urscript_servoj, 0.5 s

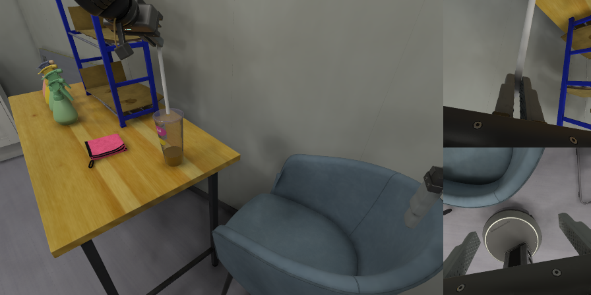R joints 156 43 -120 136 -71 40 -164, 361 -290 994, 8 -3 -100, -31 -95 0, 110. L joints 135 23 -127 71 -41 10 -43, 774 229 1140, 80 -17 -57, 21 98 0, 9. Torso joints 543. Head 5 34. Camera 138 8 1258, 83 7 -56, 9 -100 0
servoj([2.7222, 0.7433, -2.0933, 2.3743, -1.2407, 0.6993, -2.8667]) # right
rq_move(0) # right
servoj([2.3601, 0.3977, -2.2160, 1.2440, -0.7144, 0.1666, -0.7525]) # left
rq_move(234) # left
set_torso([0.543])
set_head([0.0868, 0.5948])

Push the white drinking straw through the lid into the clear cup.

servoj([2.3497, 0.4079, -2.2142, 1.2664, -0.7075, 0.1431, -0.7487]) # left
rq_move(255) # left
